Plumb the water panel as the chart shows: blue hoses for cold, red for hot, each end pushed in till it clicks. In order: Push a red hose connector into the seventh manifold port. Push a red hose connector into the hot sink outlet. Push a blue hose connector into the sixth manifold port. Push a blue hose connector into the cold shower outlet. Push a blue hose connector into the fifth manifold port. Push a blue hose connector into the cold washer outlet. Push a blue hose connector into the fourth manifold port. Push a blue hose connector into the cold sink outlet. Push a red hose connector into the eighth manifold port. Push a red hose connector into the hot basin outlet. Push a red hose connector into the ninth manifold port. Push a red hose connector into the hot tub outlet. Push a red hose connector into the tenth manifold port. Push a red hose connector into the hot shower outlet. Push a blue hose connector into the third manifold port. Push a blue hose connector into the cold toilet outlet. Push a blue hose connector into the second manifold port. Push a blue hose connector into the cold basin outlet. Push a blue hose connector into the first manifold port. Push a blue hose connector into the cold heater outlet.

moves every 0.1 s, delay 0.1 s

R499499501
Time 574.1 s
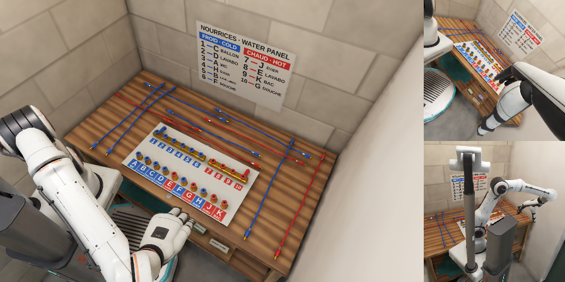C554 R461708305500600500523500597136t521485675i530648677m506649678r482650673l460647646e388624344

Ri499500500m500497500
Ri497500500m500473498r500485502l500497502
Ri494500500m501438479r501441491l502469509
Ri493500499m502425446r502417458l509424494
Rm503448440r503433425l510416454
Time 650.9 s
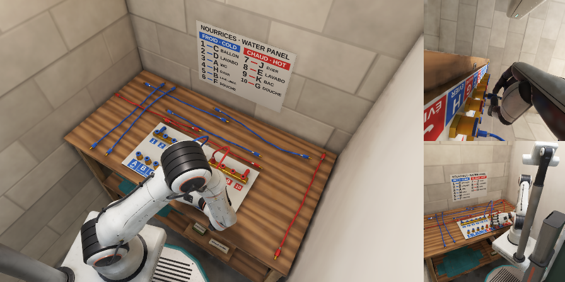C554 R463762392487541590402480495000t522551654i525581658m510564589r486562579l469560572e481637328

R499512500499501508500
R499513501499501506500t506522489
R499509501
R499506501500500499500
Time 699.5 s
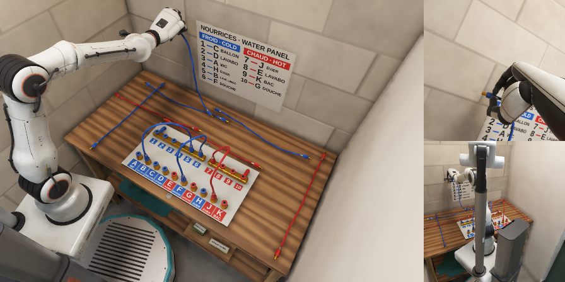C554 R452669524526568568548430553001t524549656i526580657m509564589r485561579l469559572e376614376

R486519477492507491500
R491531474489508491500
R497541471486509492500
R501548468484509493500
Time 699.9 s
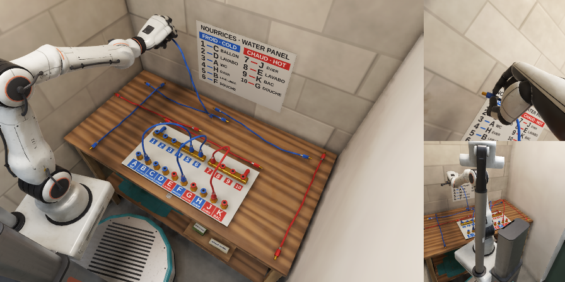C554 R447675514542570558543428555001t524549656i526580657m509564589r485561579l469559572e371611371

R503550466482509494500
R504550464481509494500
R505549463481509495500
R505548462480508496500
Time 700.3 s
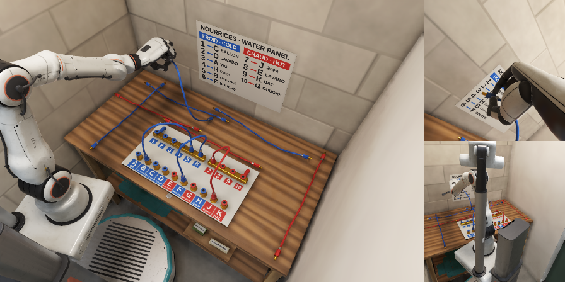C554 R449696499556576534544438565001t524549656i526580657m509564589r485561579l469559572e370611371

R505545461480508496500
R505545458479508497500
R504544457479508497500
R504542457479507496500
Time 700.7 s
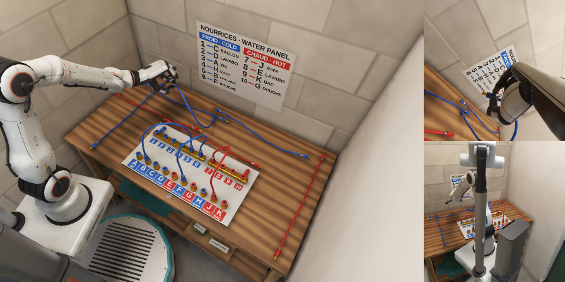C554 R452717480563578504549456575001t524549656i526580657m509564589r485561579l469559572e371613375

R504542456478506495500
R505541454477504493500
R505540453477503492500
R506538456479502491500
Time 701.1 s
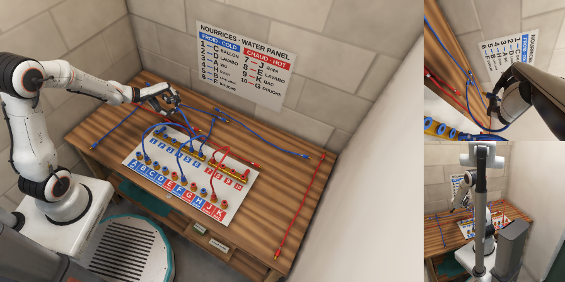C554 R455734459568569476553476582001t524549656i526580657m509564589r485561579l469559572e373615382

R506536460481501491500
R507529468485500493500
R506522478490500496500
R505515486494500498500t504526484i504479488
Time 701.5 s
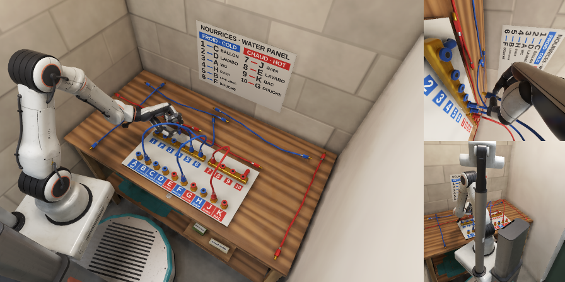C554 R458748442576551459552492585001t524549656i526580657m509564589r485561579l469559572e378621394

R503508494
R502503498
hold
R500500499i503477486
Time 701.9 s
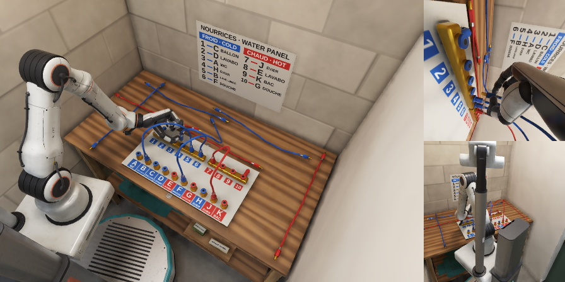C554 R460752438577547456551496586001t525550655i528581658m509564589r485561579l469559572e380624397

hold
hold
hold
hold
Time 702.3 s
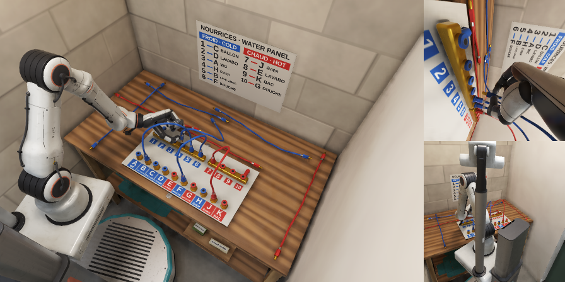C554 R460752438577547456552496586000t524551654i525581659m509564589r485561579l469559572e380624398

Rt504523487i505476484
hold
hold
hold
